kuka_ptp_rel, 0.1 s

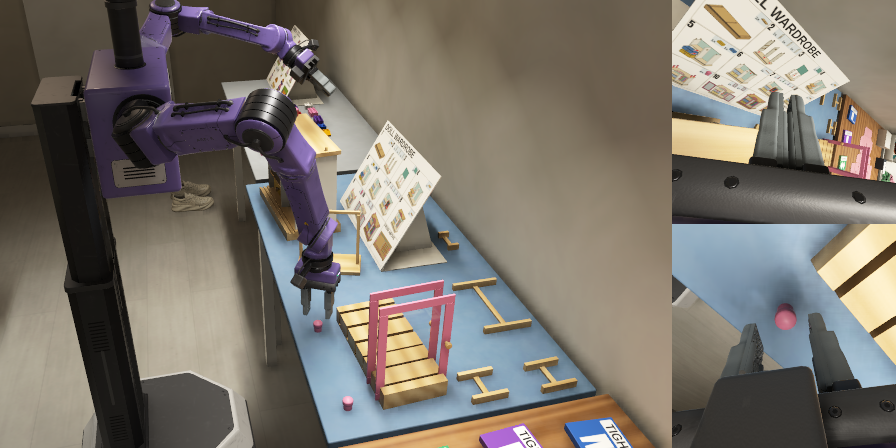R joints 118 40 11 112 -78 -32 2, 399 -319 57, 0 0 -100, 86 -50 0, 42. L joints 149 72 28 113 -56 -32 -128, 574 267 384, 63 -50 -60, 9 -72 69, 4. Torso joints 828. Base. Camera 125 -1505 962, 22 84 -49, 97 -25 1

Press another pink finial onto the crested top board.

R: PTP_REL {A1 -0.54, A2 -0.04, A3 0.12, A4 -0.34, A5 -0.26, A6 0.25, A7 -0.23}
L: GRIP(7.2)
